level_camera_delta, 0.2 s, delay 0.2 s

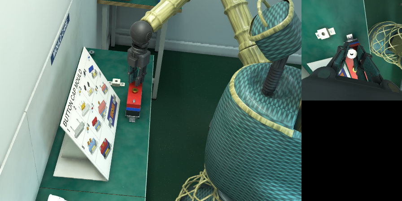R 41 1000 1225, 0 100 -1, 83 0 -56, 23. Camera 1099, 7 67 74, 99 -10 0

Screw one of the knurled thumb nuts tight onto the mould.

R500500499500604500492
